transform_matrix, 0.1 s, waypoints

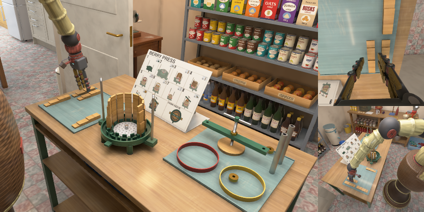R 489 549 73, 17 7 -98, -39 92 0, 44. Base. Camera 314 -773 678, 37 79 -48, 91 -40 4
matrix: -0.905 -0.393 0.166 0.489 -0.387 0.920 0.069 0.549 -0.179 -0.002 -0.984 0.073; gripper: 0.044
base: 0.000 0.000 0.000

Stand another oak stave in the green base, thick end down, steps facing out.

matrix: -0.905 -0.393 0.165 0.489 -0.387 0.920 0.068 0.550 -0.179 -0.003 -0.984 0.070
